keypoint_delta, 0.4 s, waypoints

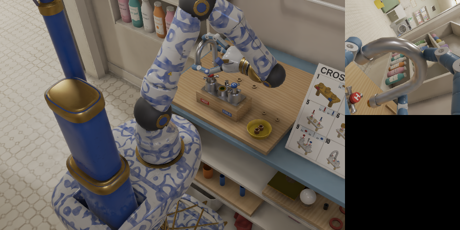R 33 779 1085, -74 4 68, 57 -51 65, 105, tips 0 -71 147, 35 22 146, -60 35 147. Base. Camera 1799, -7 70 71, 99 10 0

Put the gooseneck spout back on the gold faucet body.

R522548459506483511493498489t500521501i481490495m526483501 B500500500
